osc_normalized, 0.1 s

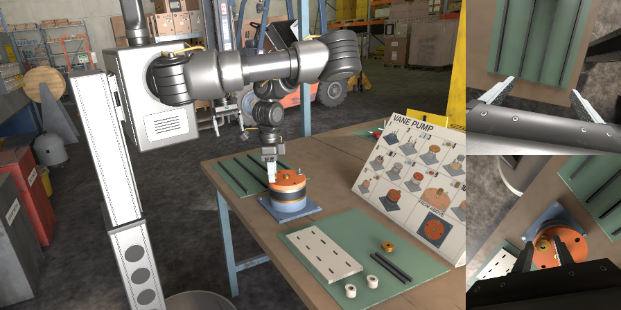R 346 -210 125, 0 0 -100, 63 78 0, 40. L 427 264 147, -2 -25 -97, -100 9 0, 110. Base. Camera -148 -1005 575, 39 85 -37, 89 -45 -11

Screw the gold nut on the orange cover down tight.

[0.000, 0.000, 0.000, 0.000, 0.000, 0.304, 0.27, 0.000, 0.000, 0.000, 0.000, 0.000, 0.000, -1.00, 0.000, 0.000, 0.000]
